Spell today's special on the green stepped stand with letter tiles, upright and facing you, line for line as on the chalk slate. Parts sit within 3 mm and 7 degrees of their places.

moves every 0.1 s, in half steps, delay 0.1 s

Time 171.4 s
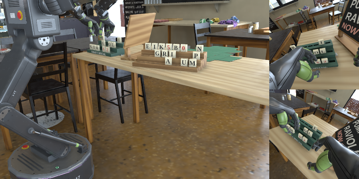C519 R448547676471594518552500585046t515516624i524577625m507578626r490540566l479539560e483477580 L431547709530594483448501414031t515476624i524431625m506430625r490460566l479461560e334508730

hold
B499498500
B498493500
B496485500
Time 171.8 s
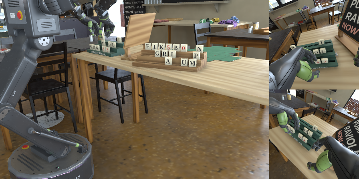C519 R448547676471594518552500585046t515516624i524577625m507578626r490540566l479539560e483477580 L431547709530594483448501414031t515476624i524431625m506430625r490460566l479461560e334508729

B493476500
B491469500
B489462501
B487456501
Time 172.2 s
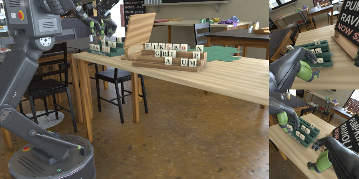C519 R453547668471594518552500585046t515516624i524577625m507578626r490540566l479539560e488477572 L436547702530594482448500414031t515476624i524431625m506430625r490460566l479461560e340508721

B486450501
B485446500
B483442501
B482440501
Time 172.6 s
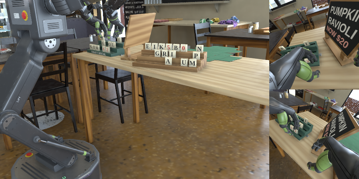C519 R466547649471594518552500586046t515516624i524577625m507578626r490540566l479539560e501477554 L448547683530594483448501414031t515476624i524431625m506430625r490460566l479461560e352508703

B482438501
B482437500
B482437500
B482440501
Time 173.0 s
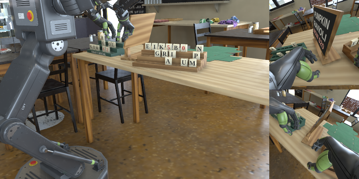C519 R479547629471594518552500586046t515516624i524577625m507578626r490540566l479539560e517477531 L462547663530594483449501414031t515476624i524431625m506430625r490460566l479461560e367508679

B483442501
B484445501
B486449501
B487455501
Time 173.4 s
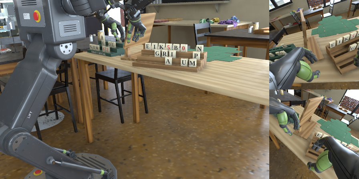C519 R497547603471594518551500586046t515516624i524577625m507578626r490540566l479539560e532477509 L479547637530594483449501414031t515476624i524431625m506430625r490460566l479461560e382508657

B488461500
B490467500
B493475500
B495483500
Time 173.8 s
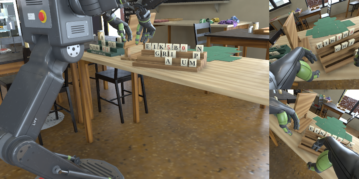C519 R507547588471594518551500586046t515516624i524577625m507578626r490540566l479539560e542477494 L489547622530594483449501414031t515476624i524431625m506430625r490460566l479461560e392508641

B497491500
hold
hold
hold
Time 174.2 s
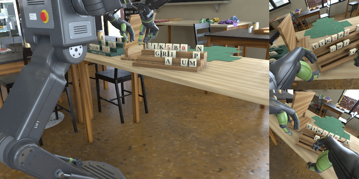C519 R510547584471594518551500586046t515516624i524577625m507578626r490540566l479539560e545477490 L492547618530594483449501414031t515476624i524431625m506430625r490460566l479461560e395508637

hold
hold
R521498511t500505500i500495500m500494500 L515488508
R544498527 L535478520
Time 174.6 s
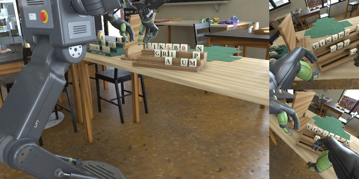C519 R510547584471594518551500586046t515516624i524577625m507578626r490540566l479539560e545477489 L492547618530594483449501414031t515476624i524431625m506430625r490460566l479461560e395508637

R568498541t500505500i500495500m500494500 L554478532
R580498548t500504500i500496500m500496500e501506521 L569484539
R586500551500500500500t500501500i499500500m500499500e502512526 L578488542
R586502548t500505499i500497500m500497499r500500499l500500499e500510535 L578490542
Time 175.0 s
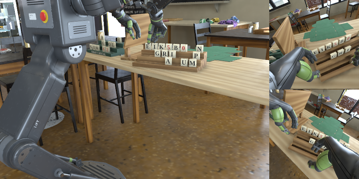C519 R523547593471594518551500586035t515522624i524572625m507571626r490540566l479539560e545477492 L503543624530594482449500414031t515476624i524431625m506430625r490460566l479461560e404506636

R586502548t500502500i500498500m500499500r499500500l500501500e499510540 L575492542
R582506547t500506499i500497500m500496499r500500499l500500499e498518545 L574496541
R573514544t500499500i500501500m499500500r500500501l501500500 L568500538
R561520536500500500500t500499500i500501500m500501500 L558502533
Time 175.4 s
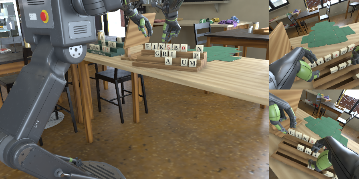C519 R543548604470594517551500586029t515525624i524569625m506568625r490540566l478539559e545480501 L521543634529594482449500414031t515476624i524431625m506430625r490460566l479461560e417504631

R535522520 L533510521
R508518506i500499500 L508514506501500499500
R496508498 L494510500
hold
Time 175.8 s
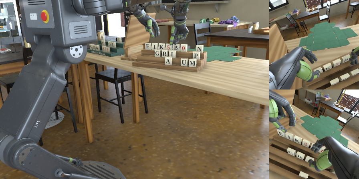C519 R552553609470594517551501586030t515525624i524570625m506569625r490540566l479539559e545486506 L529545639529594482449500414031t515476624i524431625m506430625r490460566l479461560e425505627

hold
hold
hold
R497498500 L499498499
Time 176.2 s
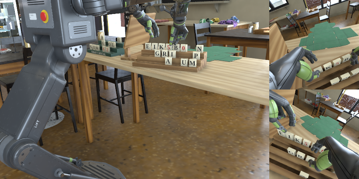C519 R552554609470594517551500586030t515525624i524569625m506569625r490540566l479539559e545486506 L529546639530594483449500414031t515476624i524431625m506430625r490460566l479461560e425505627

R496498501
R494496503
hold
hold
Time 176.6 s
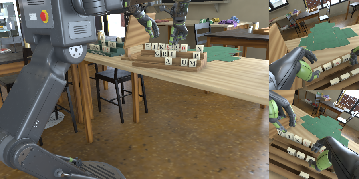C519 R551554609470594517551500586030t515525624i524569625m506569625r490540566l479539559e545486506 L529546639530594483449500414031t515476624i524431625m506430625r490460566l479461560e425505627

hold
R499518499501498499500t500504500i500496500m500495500 L496518501t500495500i500504500m500505500
R500538500 L494538503e500516497
R499544501i500495500m500495500 L494544503i500504500m500505500e500516497
R499536501t500503500i500495500m500495500 L497536503500500500500t500496500i500504500m500505500
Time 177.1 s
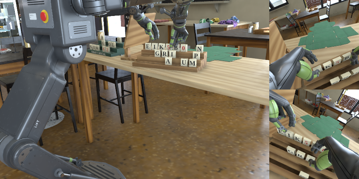C519 R552557609471594517550500586026t515526624i524567625m506567625r490540566l479539559e545488507 L529549639530594482449500414027t515474624i524432625m506433625r490460566l479461560e425507626

R497528497500500500500t500503500i500495500m500495500 L496530501t500496500i500504500m500505500
R496518498i500495500m500495500 L496518498i500504500m500505500
R497508500t500503500i500495500m500495500 L497506497t500496500i500505500m500505500
R497500500t500503500i500495500m500495500 Lt500496500i500505500m500505500
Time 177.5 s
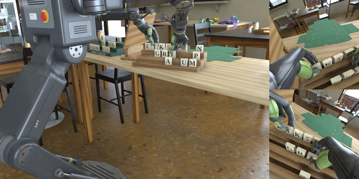C519 R552565609470594517550500586015t515530624i524560625m506560625r490540566l479539559e545492508 L529557639529594482449500414015t515468624i524438625m506440625r490460566l479461560e424510626

Rt500503500i500495500m500495500 Lt500496500i500505500m500505500
R496496498t500499500i500495500m500499500 Lt500501500i500505500m500500499
R496488498t500503499i500498499m500498499r500500499 L497490500t500496499i499501500m500502499
R496480498t501511497i499496498m499495497r500500497l500500498 L497480500t501488496i498504498m500505497r500500498l500499498
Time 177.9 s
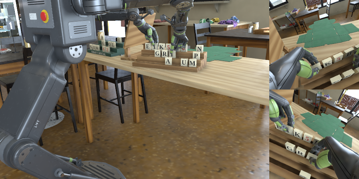C519 R552565609470594518550500586010t515531624i524556626m507556626r490540566l479539559e545492509 L529557639529594482449500414010t515467625i524443626m506443626r490460566l479461560e425510626

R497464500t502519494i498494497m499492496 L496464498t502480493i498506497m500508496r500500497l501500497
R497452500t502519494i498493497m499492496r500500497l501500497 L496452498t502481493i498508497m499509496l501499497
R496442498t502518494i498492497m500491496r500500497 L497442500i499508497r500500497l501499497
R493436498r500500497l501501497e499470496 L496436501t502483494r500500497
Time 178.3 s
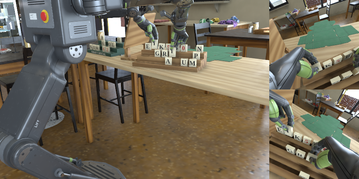C519 R552559609470594518550500586007t515533624i524555625m506555625r490540564l479539557e545489507 L529551639529594482449500414007t515465624i523443625m507443625r490460563l479461557e424507626

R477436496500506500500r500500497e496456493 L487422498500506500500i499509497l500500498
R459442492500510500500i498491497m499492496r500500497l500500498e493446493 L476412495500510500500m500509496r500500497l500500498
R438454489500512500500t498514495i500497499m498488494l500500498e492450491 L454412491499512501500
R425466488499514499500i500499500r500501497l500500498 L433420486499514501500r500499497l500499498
